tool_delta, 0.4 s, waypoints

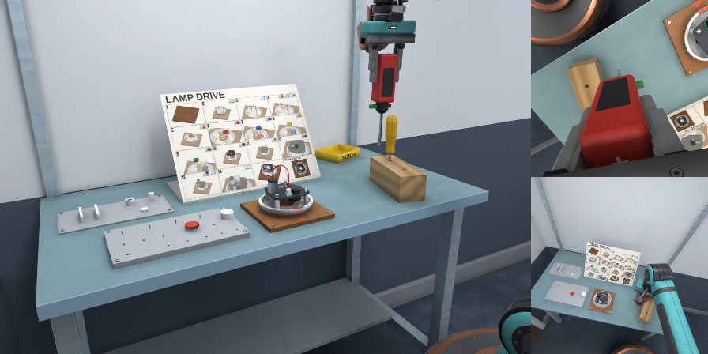R 269 99 993, -1 100 0, -99 -1 -16, 42. Base. Camera 410, -1 32 95, 100 3 0

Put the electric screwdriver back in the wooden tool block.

R457409547501499500460
